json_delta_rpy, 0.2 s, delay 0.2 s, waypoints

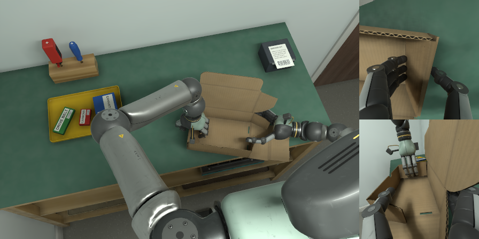R 453 -129 895, 37 92 -10, 92 -38 -4, 108, tips 0 -62 145, 23 63 147, 0 63 147, -23 63 147. L 500 91 857, 4 -3 -100, 33 94 -1, 49, tips 0 33 145, 23 -33 147, 0 -34 147, -23 -34 147. Base. Camera 48 245 2004, 40 -9 -91, -22 -98 0

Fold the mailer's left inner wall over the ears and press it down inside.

{"right": {"position": {"x": -1.5, "y": -0.2, "z": -2.0}, "rotation": {"roll": -0.3, "pitch": -0.5, "yaw": -0.3}, "thumb": {"thumb_x": 0.0, "thumb_y": -0.8, "thumb_z": 0.2}, "index": {"index_x": 0.0, "index_y": -1.3, "index_z": 0.3}, "middle": {"middle_x": 0.0, "middle_y": -0.6, "middle_z": -0.1}, "ring": {"ring_x": 0.0, "ring_y": -0.2, "ring_z": 0.0}}, "left": {"position": {"x": 0.4, "y": -1.5, "z": -0.3}, "rotation": {"roll": -0.8, "pitch": 0.5, "yaw": 0.1}, "grip": 0.34, "thumb": {"thumb_x": 0.0, "thumb_y": -7.9, "thumb_z": 0.0}, "index": {"index_x": 0.0, "index_y": -1.2, "index_z": 0.2}, "middle": {"middle_x": 0.0, "middle_y": -1.7, "middle_z": 0.0}, "ring": {"ring_x": 0.0, "ring_y": -1.5, "ring_z": 0.0}}, "base": {"forward": 0.4, "left": 0.0, "turn_left": 0.0}}
